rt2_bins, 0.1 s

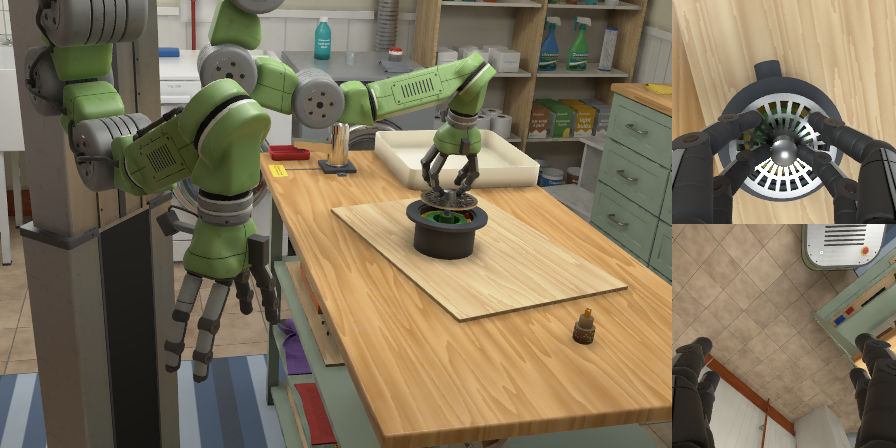R 392 -362 219, 0 0 -100, 0 100 0, 126, tips 18 -74 147, 18 74 147, -18 74 147, -18 -74 147. L 377 490 144, -15 19 -97, 78 62 1, 42, tips 18 29 147, 18 -29 147, -18 -19 148, -18 20 149. Base. Camera 838 -1022 696, -40 83 -39, 89 45 5

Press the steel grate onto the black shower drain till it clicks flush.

0 128 128 128 128 128 128 0 128 128 128 128 128 128 128 128 128 128 128 128 128 128 128 128 128 128 170 128 128 128 128 128 128 128 128 128 128 128 128 128 128 128
